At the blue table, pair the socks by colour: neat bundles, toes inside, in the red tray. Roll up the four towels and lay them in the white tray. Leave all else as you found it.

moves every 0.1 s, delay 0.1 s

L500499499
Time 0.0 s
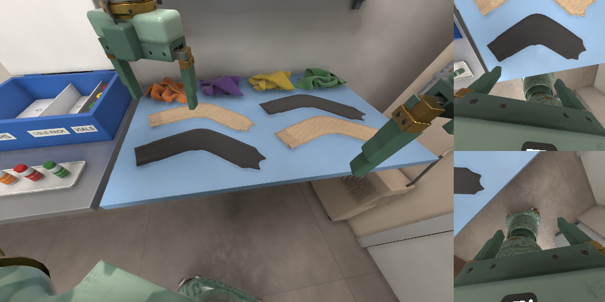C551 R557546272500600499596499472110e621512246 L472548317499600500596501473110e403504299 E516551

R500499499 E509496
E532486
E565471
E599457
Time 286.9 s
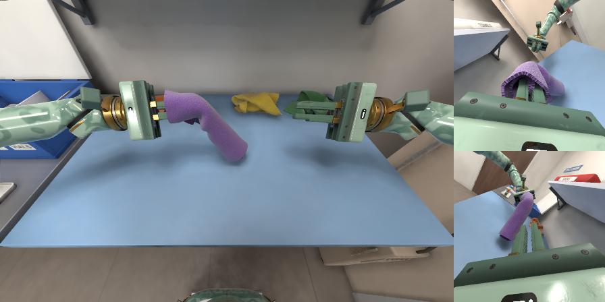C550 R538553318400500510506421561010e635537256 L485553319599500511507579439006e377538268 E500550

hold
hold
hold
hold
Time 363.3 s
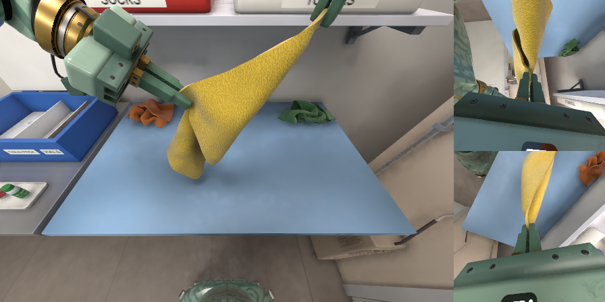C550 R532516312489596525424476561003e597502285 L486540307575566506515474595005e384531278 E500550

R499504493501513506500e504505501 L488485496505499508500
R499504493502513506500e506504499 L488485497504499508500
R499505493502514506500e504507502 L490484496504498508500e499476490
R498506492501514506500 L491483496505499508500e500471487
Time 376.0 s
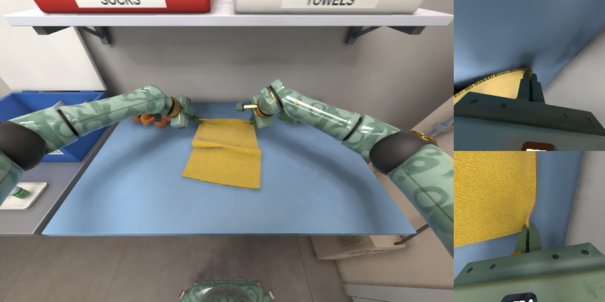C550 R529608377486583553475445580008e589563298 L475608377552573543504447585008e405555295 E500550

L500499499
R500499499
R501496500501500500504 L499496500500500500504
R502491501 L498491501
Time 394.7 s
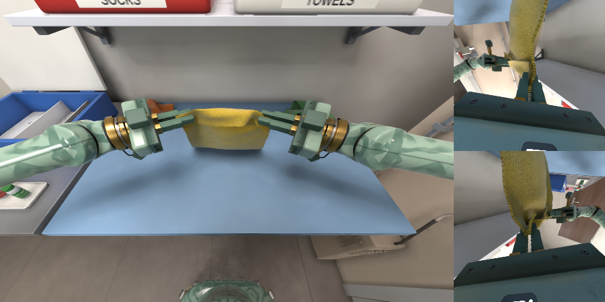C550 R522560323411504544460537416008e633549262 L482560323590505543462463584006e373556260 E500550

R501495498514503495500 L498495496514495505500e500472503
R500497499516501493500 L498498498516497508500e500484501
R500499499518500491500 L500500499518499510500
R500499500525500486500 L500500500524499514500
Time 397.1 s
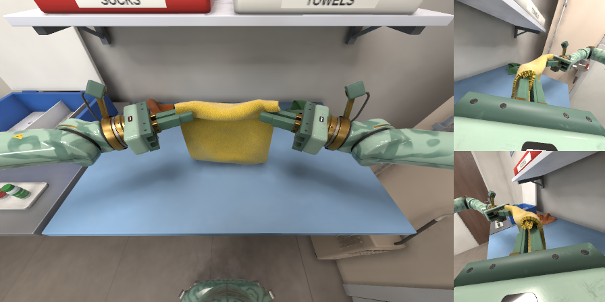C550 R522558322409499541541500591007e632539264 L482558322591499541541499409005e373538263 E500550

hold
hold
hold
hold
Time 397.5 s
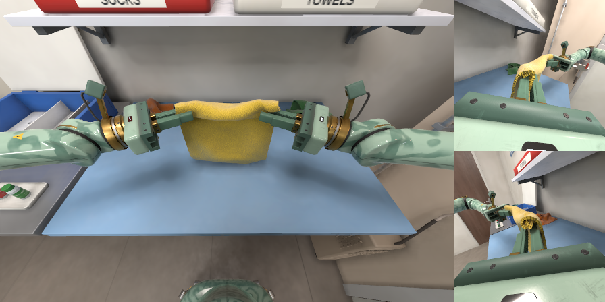C550 R522558322409499541541501591007e632539264 L483558322591499541541500409005e373539263 E500550

hold
hold
hold
hold
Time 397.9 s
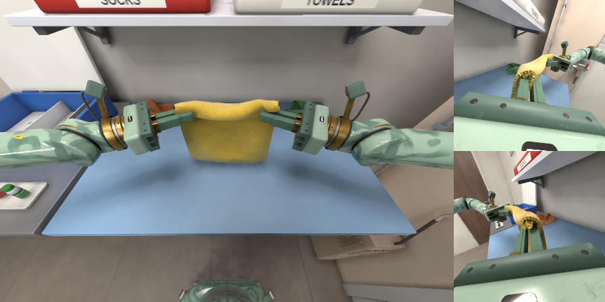C550 R522558322409499541541501591007e632539264 L482558322591499541541500409005e373539263 E500550

hold
hold
R500499500503499498500 L500499499503500502500
R499498499516498492500e498496502 L499498498516500508500
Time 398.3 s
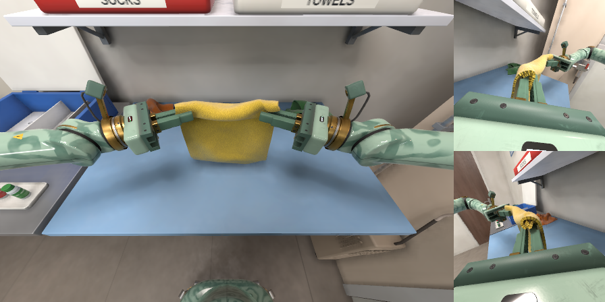C550 R522558322409499541541501591007e632539264 L482558322591499541541500409005e373539263 E500550

R499498498530498486500 L499498498530501514500
R499498499538498484500 L499498499537502516500
R500499500539497484500 L500499499539502516500e501500501
R501499500538497484500 L500499499539502516500
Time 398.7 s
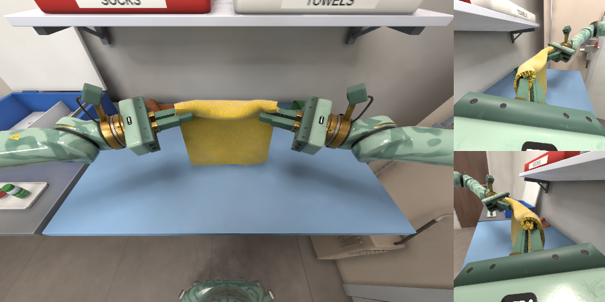C550 R522557322408500538535461585007e632539265 L482557322592500539536539415005e373539263 E500550

R501499499538498485500 L500499499538501515500
R500500499538499485500e501506499 L500500500538501515500
R500500500538500485500 L500500500539500515500
R500499500539500485500 L500499499539500515500
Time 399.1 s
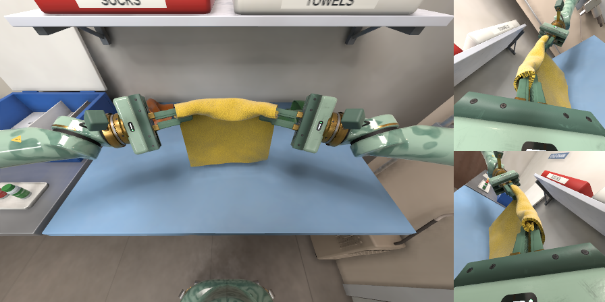C550 R522557322406501535518416550007e632540265 L482557322593500536519585450005e372541263 E500550

R500499499539500485500 L499499498538500515500
R501499499538500486500 L500499499538500514500
R501499499538500486500 L500500499539499514500
R500500500539500486500 L500500500539499514500
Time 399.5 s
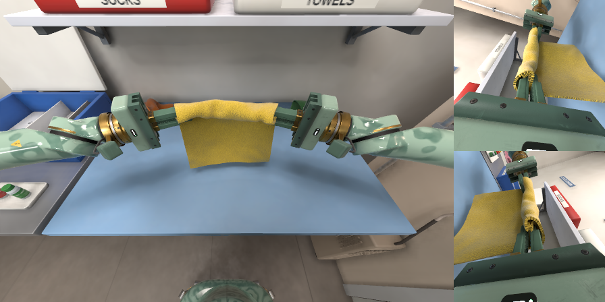C550 R522557322406501535498400496007e633544264 L482557321593500536498600504005e372544262 E500550

R500499499539500485500e500506499 L499499499539500515500
R500499499538500485490 L500499499539500515500
R500499499538500485500 L500499499539500515500
R500500500539500486500 L500500499538500515500e500504499
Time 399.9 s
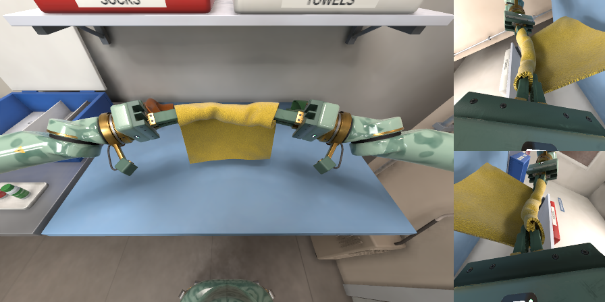C550 R522557322407501536478421443005e633547263 L482557321593500536478579557005e372548261 E500550

R500500500539500486500 L500500500538500514500
R500499499538500486500 L500499499539500514500
R500499499538500485500 L500500499539499515500
R500499499538500485500 L500500499539499515500
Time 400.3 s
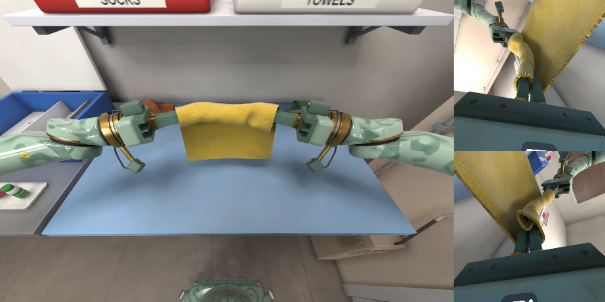C550 R522557322407500536466470411004e633551262 L482557321593500536466530589005e372551261 E500550

R500499500538500485500 L500499499538500515500
R500499500539500486500 L500499500538500515500
R500500499539500486500 L500500500538500515500e501504500
R501500499538502485500 L500500499539499515500
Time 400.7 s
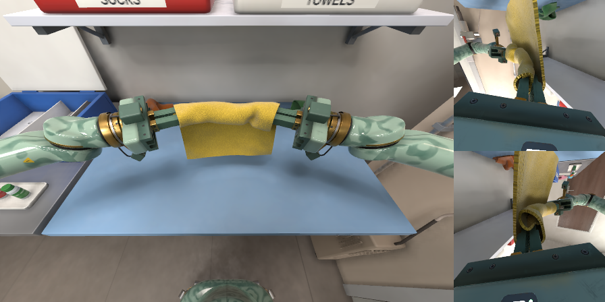C550 R522557322407500536466531411004e633554262 L482557321593500537465469589005e372553260 E500550

R500499499538504484500 L500500499539497515500
R500499499538504484500 L500500499538496515500
R500499500538504484500 L500500500538496516500
R500499500537504483500 L500499500538496517500
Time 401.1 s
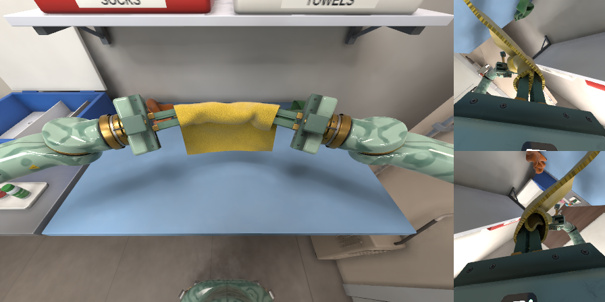C550 R522557322408500539476580444004e633556261 L482557322592500540476420555005e372556259 E500550

R500499499537503483500 L500500499537496517500
R500499499537502482500 L500500499537498518500
R500500499537501482500 L500500499537499518500
R500499500537500482500 L499499500537500518500
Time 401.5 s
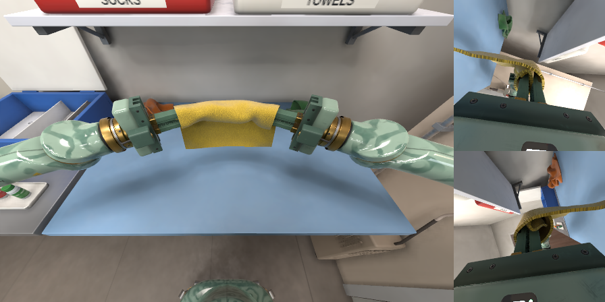C550 R522557322410500543498600497004e633556261 L482557321590500544498400503005e372556259 E500550

R500500499534500483500 L499500500534500517500
R501500499522500490500 L500500500522500511500
R501499499508500496500
R500499500
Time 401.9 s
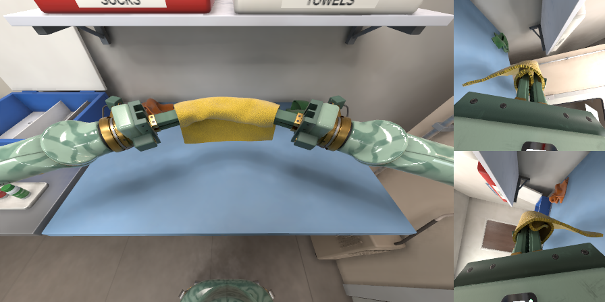C550 R522557322410500543519589541004e633557260 L482557322590500544520411459005e372556259 E500550

hold
hold
hold
L500499499501500500500
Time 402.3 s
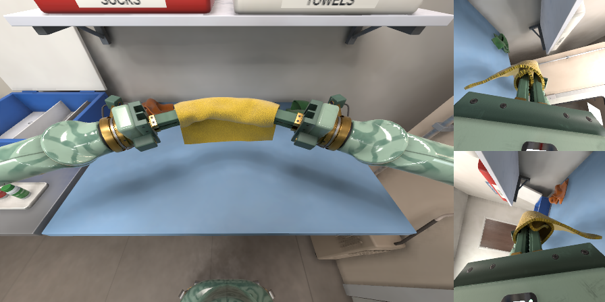C550 R522557322410500543520589542004e633556261 L482557322590500544521411458005e372556259 E500550

hold
hold
R500500499501500500500
hold
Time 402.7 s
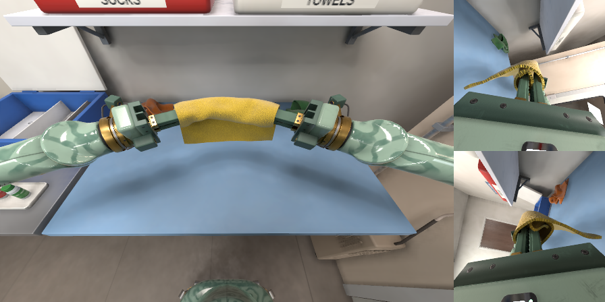C550 R522557322410500543520589542004e633556261 L482557321590500544521412458005e372556259 E500550

hold
hold
hold
R501499500512500494500 L500499500513500506500
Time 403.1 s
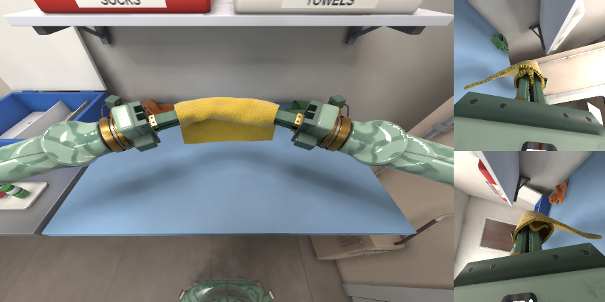C550 R522557322410500543520588542004e633557261 L482557321590500544520412458005e372556259 E500550

R501499499525501488500 L500499500525500512500
R501500499530501486500e499508498 L500500500530500514500
R501500499529500486500e498514497 L500499500529499514500e501511499
R501500500521500489500 L500500500522499511500
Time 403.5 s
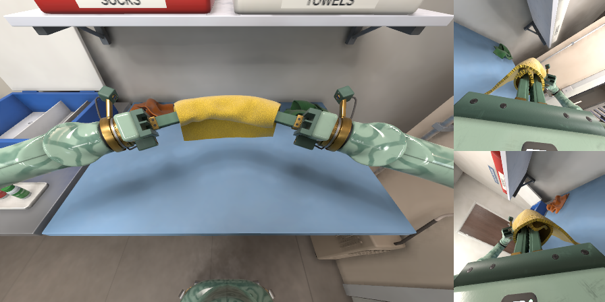C550 R522557322410499543532565569004e633558260 L482557322590500544533435432005e372558259 E500550

R500499500514501493500 L500500499514499507500e500508499
R500499500510501495500e499506500 L499499499511500505500
R500500499510500495500 L499499500510500505500
R499500499510500496500e501493503 L501499500510499505500e498489504
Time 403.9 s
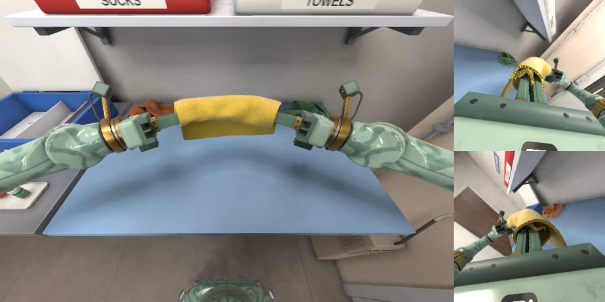C550 R522557322410500543538546580004e632561260 L482557322590500544539455420005e373561258 E500550

R499499500510500496500e503471507 L501499500510500505500e497470505
R501499499515500493500 L499500499515500507500e497471504
R502500499523500488500 L498500500523500511500e499488500
R500500499528499486500e499498498 L499500500528500514500e501503497
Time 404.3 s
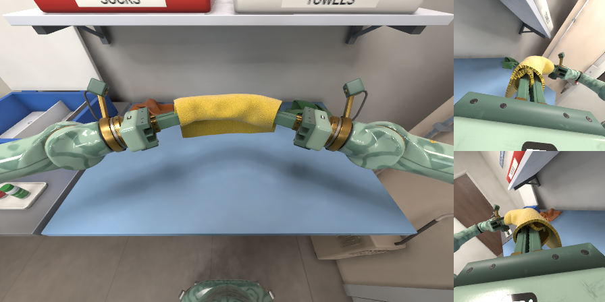C550 R522557322410499543541530586004e633554261 L483557321590499544542470414005e372553260 E500550

R500499499530500485500e499501499 L499499500530500515500
R500500499530500485500 L499499500531500515500
R501500500530500485500 L500499500531500515500
R500501500523497490500e500492503 L501502500523503511500e500494503
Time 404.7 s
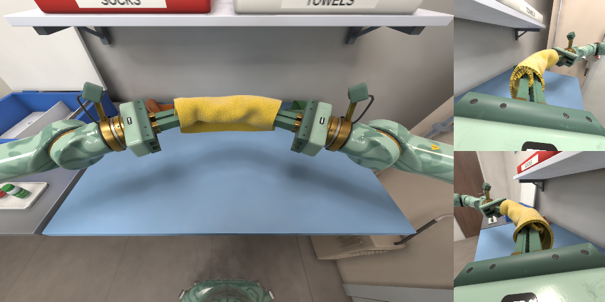C550 R522557322410500543541477588004e633554261 L482557322590500543542524413005e372553260 E500550

R500504500511492495500e499480507 L500505500511508504500
R501513499502488497500e496476511 L499512499502511502500
R501525497499487496500e495481512 L498523498499511503500
R500534496499489495500e494489513 L499534497499511506500
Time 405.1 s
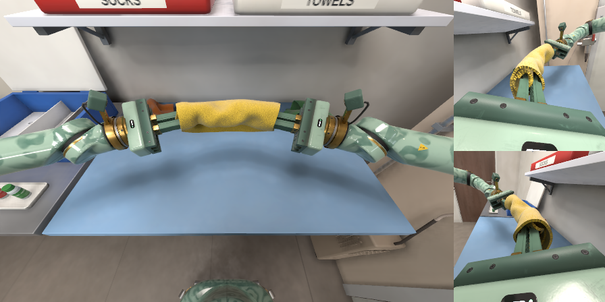C550 R522561322405501531528461588004e633548263 L482561322594500533530539413005e372547262 E500550

R500539496498491493500e493494513 L500539496499509508500
R500540497498493490500e492492514 L500540497498507510500
R500539499498494487500e489487517 L500539499497506512500
R500536503497496485500e487482519 L500535504497504514500
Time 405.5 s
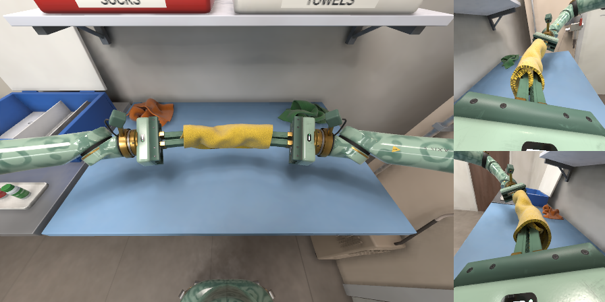C550 R522575320403510520515461591004e630544269 L482575320597510522516539410005e375544267 E500550

R499530509497498484500e484477521 L501530509497502516500e515476521
R500527515497499483500e480472523 L500527515497501517500e521469525
R500526521497500483500e474471526 L499527521497500518500e527467528
R500527525498501483500 L499528525497500517500e530472528
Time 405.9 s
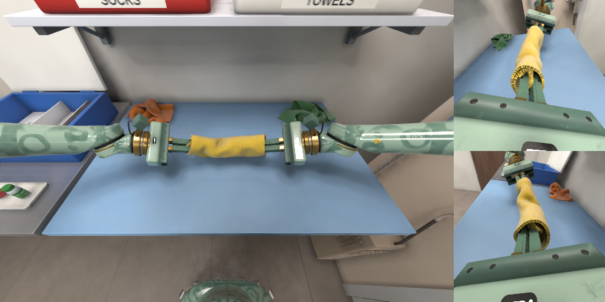C550 R522591325407534515501464593004e623536278 L482591325593534516503537407005e381536276 E500550

R500527529498501484500 L500527529498500516500e533479528
R500523530498500486500 L500523530498499514500e535482526
R500519527498500489500 L500519527499499511500e531488521
R500514521499501491500 L500513521499500508500e525494516
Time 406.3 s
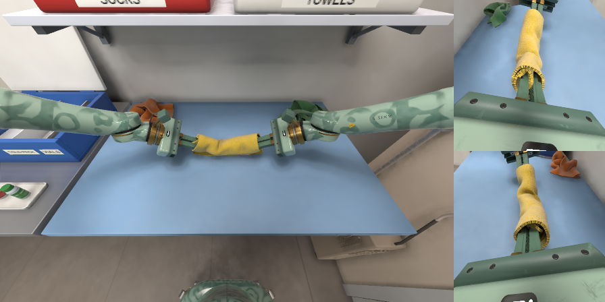C550 R522602337416553513494467594004e610528288 L482602337583553515496533406005e395527287 E500550

R500510514499501494500 L500510514499500506500
R500506508500500496500 L500506508500500504500
L500502503500500502500
R500500500
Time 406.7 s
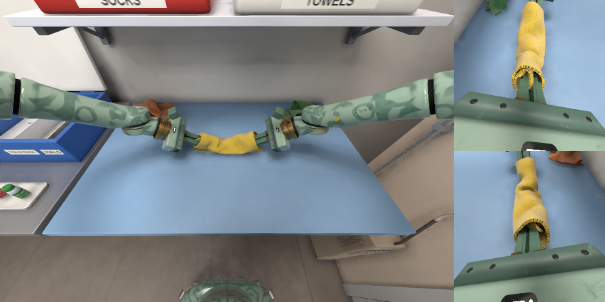C550 R522606343421560513492469595004e602526294 L482606343579560514493532405005e403526293 E500550

hold
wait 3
R500499499 L499500499
hold
hold
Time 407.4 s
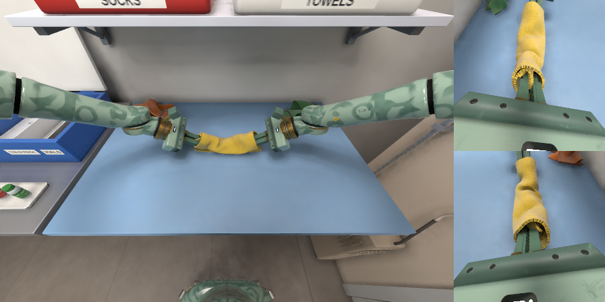C550 R522606343421560513492469595004e601526294 L482606343579560514493531405005e403526293 E500550

hold
R500499499500500500510 L500500499500500501510
R500499499500500500507 L500500499500500500506
L500499499500500500500
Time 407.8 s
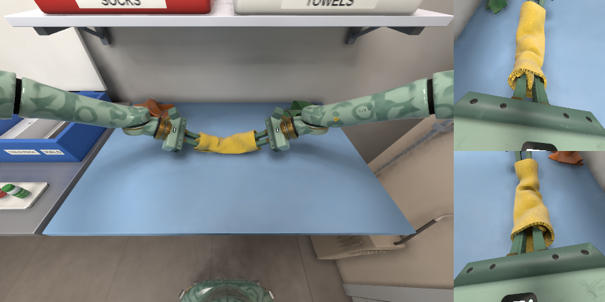C550 R522606343421560513492469595014e601526294 L482606343579560514493531405012e403526293 E500550

hold
R502499500 L499499499
R504499499 L497498498
R507497498 L493497498
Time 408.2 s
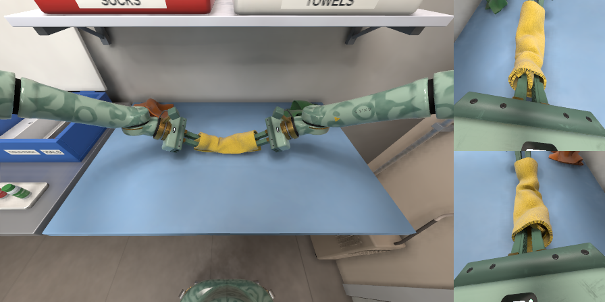C550 R522606343421560513492469595011e602526294 L481606343579560514493531405011e403525293 E500550

R510496497 L489496498
R514495497 L486495497
R518494497 L483493496
R520493497 L481492496
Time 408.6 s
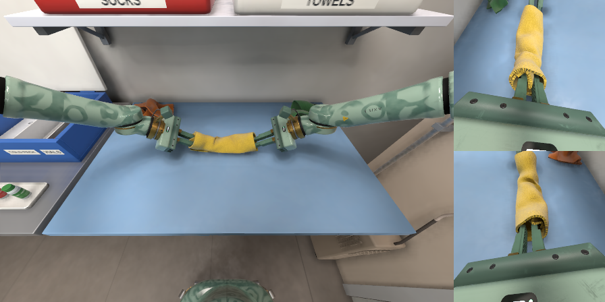C550 R527605342421560513492469595011e604525292 L476604342579560514493531405011e400524291 E500550

R519492496 L481493496
R518493496 L482494496e485499488
R516494497 L484494496e485503489
R512496497e510500492 L488495497
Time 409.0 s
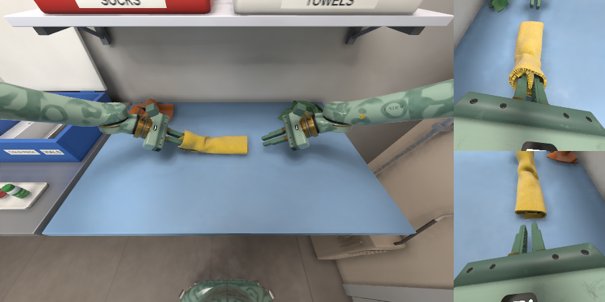C550 R535602341421560513492469595011e609523288 L469602340579560514493531405011e395522286 E500550

hold
hold
hold
hold
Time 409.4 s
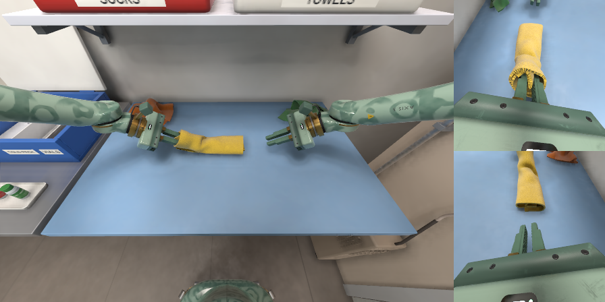C550 R537600340421560513492469595011e612522285 L466600339579560514493531405011e392522284 E500550

R494494508496507503504 L506495507496493497504
R488489516492515506510 L513490516493486494510
R486486521490520507500 L514487521490480492500
R487484524489522509506 L512485523489477491508
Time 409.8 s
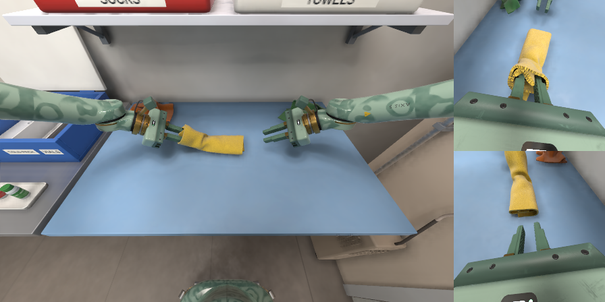C550 R534598345420557520507476597021e611522286 L470598344579557521508525403019e393522285 E500550

R488482525487525510500 L510483524487475490500
R490483526485527512507 L509483526485474488509
R492484526483528513500 L508484526483472487500
R494486525481529514508 L506486525481470486510
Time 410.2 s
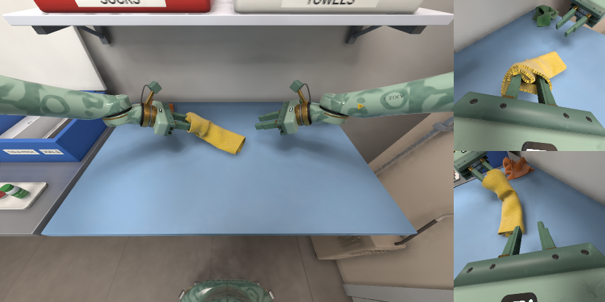C550 R530592355422552536539496592034e609522288 L474592354577552536540504409031e395522286 E500550

R496487523479531515500 L504488522480470485500
R497490520478531515507 L502490519478469484510
R499494516476531516500 L500493516476469484500
R500497512475531516509 L500496512475469484509
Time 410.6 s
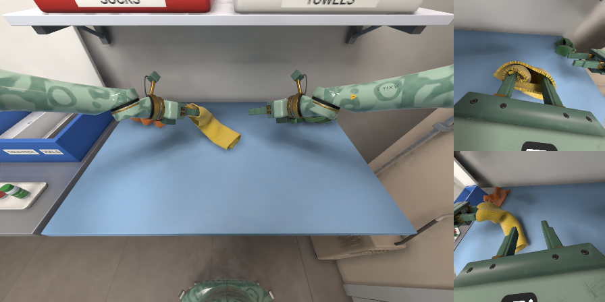C550 R528587365433551554574537556049e607522289 L476587365566551555575463445048e396523288 E500550

R501500508473531516500 L500500507474469484500
R501503503472531516508 L499504503472469484508
R500505498472530516500 L499506498472470484500
R500508492472529515507 L501508492472472485509
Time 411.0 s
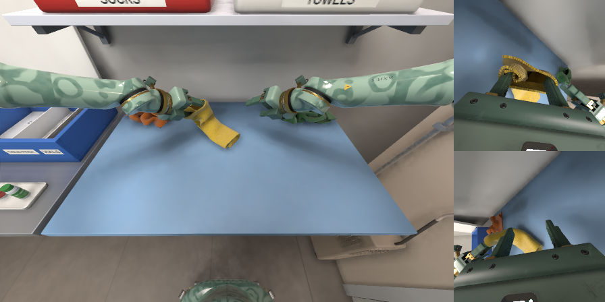C550 R528587368447561560575566499066e606524291 L476588368552561560575434502064e398524289 E500550

R498510487471527514500e493499504 L503509486472473486500e507498504
R496510483471526513507e492496504 L504509483471474487507e509494504
R495509479472525512500 L505509479471475488500e506497503
R494509476472523510507 L506509476472477490506
